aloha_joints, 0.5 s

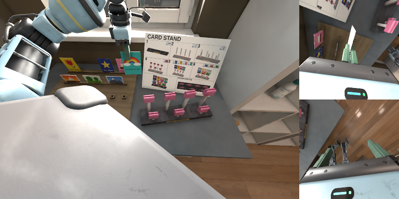R joints 141 62 -79 126 -64 107 -111, 375 -270 287, 1 1 -100, -1 -100 -1, 110. L joints 120 67 -67 110 98 -112 -5, 455 370 240, 0 1 -100, -76 -65 0, 0. Torso joints 351. Base. Head 38 54. Camera 191 45 482, 46 36 -81, 61 -79 0
[2.101, 1.164, -1.163, 1.915, 1.703, -1.949, -0.084, 0.00, 2.468, 1.080, -1.376, 2.191, -1.125, 1.863, -1.934, 1.00, 0.351, 0.000, 0.000, 0.000, 0.662, 0.941]

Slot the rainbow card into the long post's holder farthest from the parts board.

[2.338, 0.856, -1.423, 1.818, 1.798, -1.838, 0.175, 0.00, 2.474, 1.082, -1.388, 2.193, -1.127, 1.856, -1.937, 1.00, 0.352, 0.000, 0.000, 0.000, 0.662, 0.941]
